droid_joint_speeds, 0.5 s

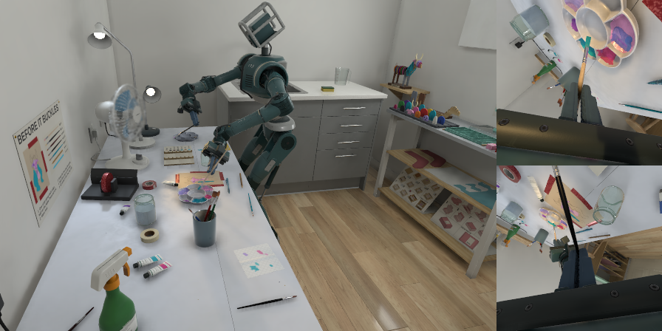R joints 71 -12 -74 57 -83 56 -88, 450 275 205, -14 76 -63, -63 -56 -53, 3. L joints 34 81 -65 98 10 -73 -26, 422 636 109, 35 81 -47, -82 2 -58, 7. Torso joints 368. Base. Camera 572 1831 685, -23 -88 -42, -97 23 3

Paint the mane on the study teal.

[0.00, 0.00, 0.00, 0.00, 0.00, 0.00, 0.00, 1.00, -0.06, -0.25, -0.02, 0.50, -0.15, -0.71, 0.13, 1.00, 0.000, 0.000, 0.000, 0.000]
